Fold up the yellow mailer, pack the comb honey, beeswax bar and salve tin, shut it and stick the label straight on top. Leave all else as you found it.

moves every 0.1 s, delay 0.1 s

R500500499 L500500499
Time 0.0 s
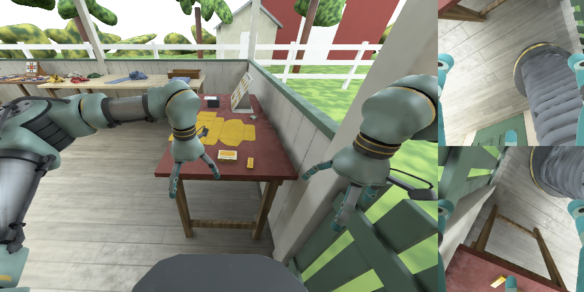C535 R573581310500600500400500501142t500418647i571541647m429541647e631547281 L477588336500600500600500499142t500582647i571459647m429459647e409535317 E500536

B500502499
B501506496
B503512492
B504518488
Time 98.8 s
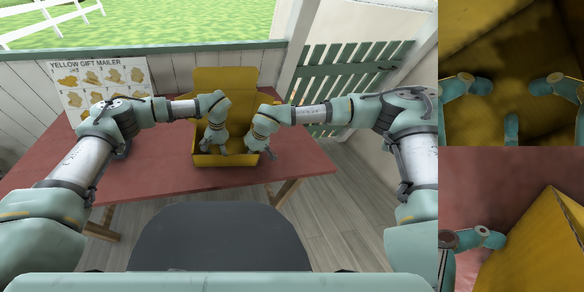C548 R534627357497596527400498497006t500485631i507507628m494507629e598548318 L496627356498600500400498498048t500531633i528484633m472484633e434561329 E500549

R500501507516501499500t500498500m498501500e498501501 L499511499i507495505
R500501506515500499500e498501501
R500502504512501499500t500501500
R500504502508501499500 Li507495505m496498503
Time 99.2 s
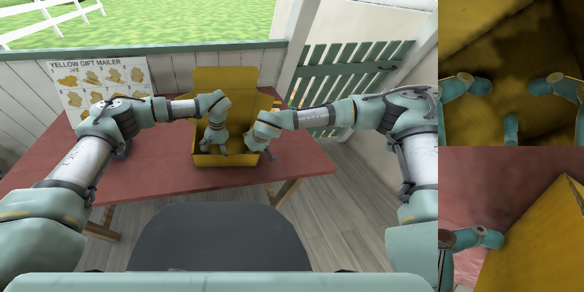C548 R534625360497591541400498497011t500482631i509508629m492508629e599547317 L496627356498600500400498498048t500531633i529484633m472484633e434561329 E500549

hold
Li506495505
hold
hold
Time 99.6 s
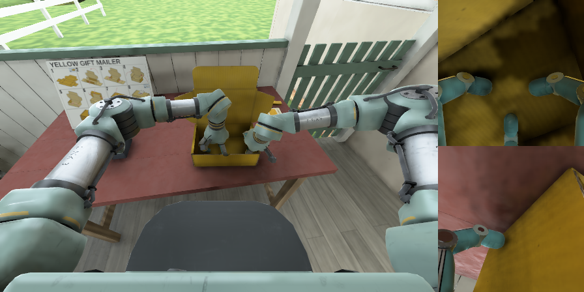C548 R534624361497589545400498497011t500483631i509508629m492508629e599547317 L496627356498600500400498498048t500531633i529484633m472484633e434561329 E500549

R500507499503501500500t500496500i505502501m492503501
R499508499t500495501i508503503m488503503 Lm497498503
R499510499502501501500i510503503m488503503
R499511499502501502500i509502503m495501502
R499512499t500500501i508501503 Li505495505
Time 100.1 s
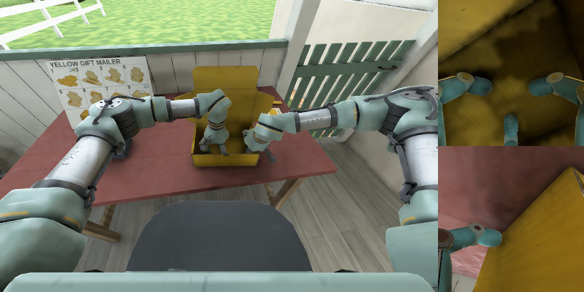C548 R534624361496589545400497497025t500479632i516511631m482511631e600547317 L496627356498600500400498498048t500531633i529484633m472484633e434561329 E500549

R499513499503502502500 Li505495504
Lm497499502
Ri505500502
Ri504500503
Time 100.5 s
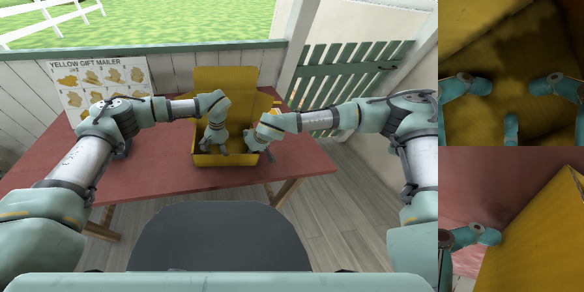C548 R533624361492589545400493497027t500479633i519511632m481511632e601549316 L496627356498600500400498498048t500531633i528484633m472484633e434561329 E500549

R501513499503501498500
R501511499 Li504495505m498499503
R501509499
R501507499
R501505499
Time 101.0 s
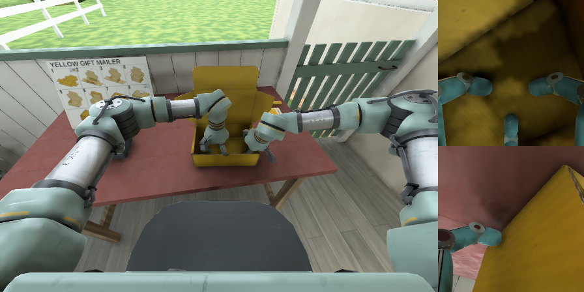C548 R533624361492589544400493497027t500479633i519511633m481511632e602549316 L496627356498600500400498498048t500531633i528484632m472484632e434561329 E500549

R501503499
R500502499i503500501
Ri502500501
Ri501499500 Lm499499503
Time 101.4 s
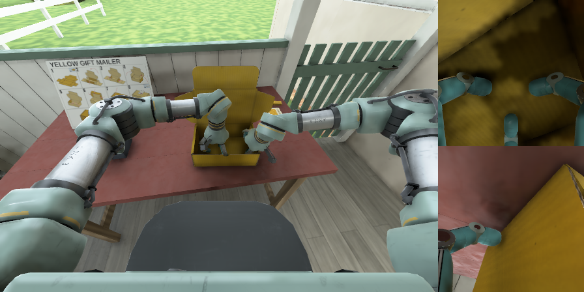C548 R533624361493589545400493497028t500479633i521511634m481511632e602548316 L496627356498600500400498498048t500531633i529484632m472484632e434561329 E500549

R500503499
Li503495505
Ri500499499
Ri499499499
R500505499t500505500i494497499m504498501
R500508499 Li502495505
R499509499t500504500i494497499m504497500
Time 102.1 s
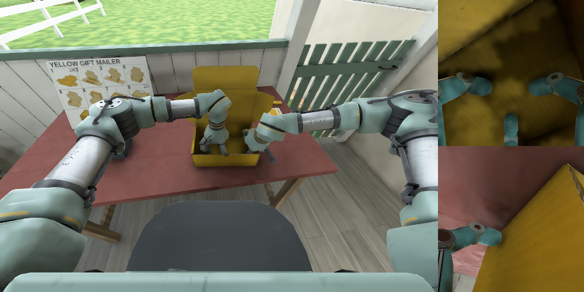C548 R533624361493589546400494497026t500480633i520511634m482511632e602549316 L496627356498600500400498498048t500531633i529484633m472484633e434561329 E500549

R499509499t500501498i496498497m503498497
R499509499502501498500t500507495i490494492m510494492
Rt500512491i484490487m516491487
R500509499502501497500t500514491i485491487m515491488 Li502495504
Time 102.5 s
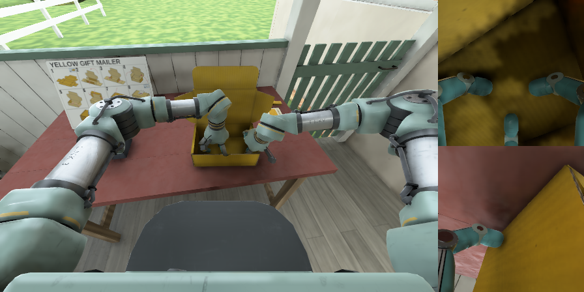C548 R533624361493589545400494497015t500482632i513508630m487508630e601549316 L496627356498600500400498498048t500531633i528484633m472484633e434561329 E500549

Rt500515491i489493493m511493493
R499509499503501497500t500513492i492494495m508494495 Lm500499502
Rt500511494i494495497m506495497
R499510499t500509495i497497498m503497499
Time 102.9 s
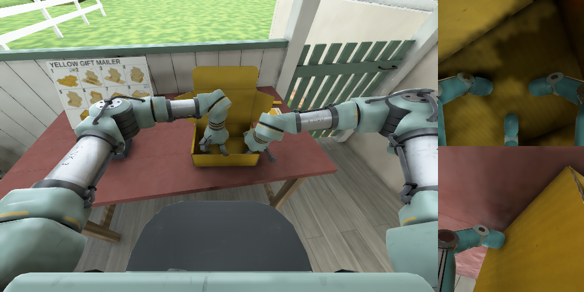C548 R534624361495589545400496497006t500484632i507505627m494505627e601548317 L496627356498600500400498498048t500531633i528484633m472484633e434561329 E500549

R499512499502501498500t500506496i500498500m500498500
R499513499t500504497i502499501m498499501
R499514499t500503498i503500502m496500502 Li501495504
R499515499t500502499i504501502m496501503
Rm496501503 Lm501499502
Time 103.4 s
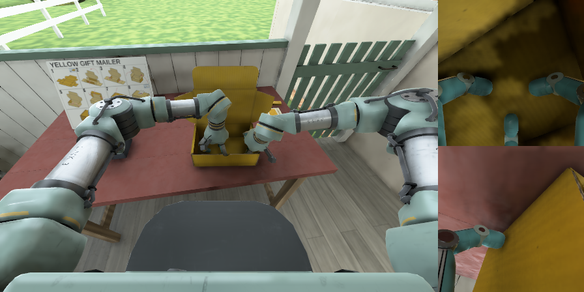C548 R534624361495589545400496497007t500484632i508506629m492506628e600548317 L496627356498600500400498498048t500531633i528484633m472484633e434561329 E500549

hold
Rt500503499i500499500m500499500
Rt500504498i499498499m502498498
R499514500t500505498i498498499m503498498
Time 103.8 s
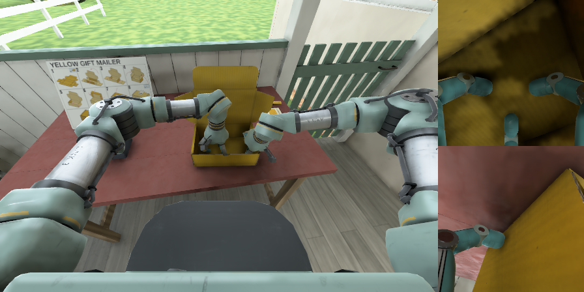C548 R534625361495590544400496496011t500483632i510507630m489507631e600549317 L496627356498600500400498498048t500531633i528484633m471484633e434561329 E500549

hold
R499513500t500503498m501499499 Lm502499502
R499506500500500498500t500501500i500499500m499500500e493497504 L499513500
R500499500496498499500t500499500i501501500m498501500 L499515499
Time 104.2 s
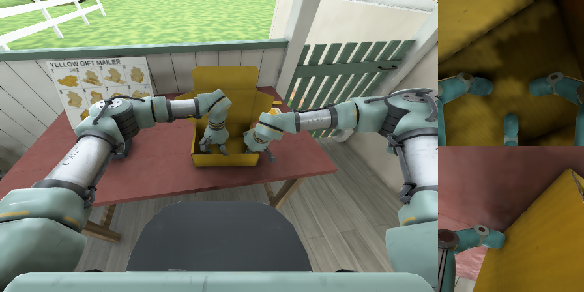C548 R534625361495590544400496497009t500484632i509506630m491506630e600549317 L496627356498600500400498498048t500531633i528484633m472484633e434561329 E500549

R500496501491496501500
R500494503488495503500 L499515499i500495504
R500493505485494505500
R500493505484494506500 Li500495504m502500502
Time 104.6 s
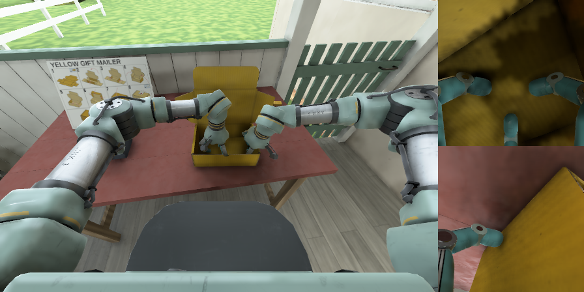C548 R534624360492594533400494492013t500481633i510508630m489507630e600547317 L496627356499600500400499498048t500531633i529484632m472484632e434561329 E500549

R500494506483493506500i500499499
R500495505482493506500 Lt500501500i499495504
R500495505482493506500t500502498i500498499
R500496505483493507500t500503498
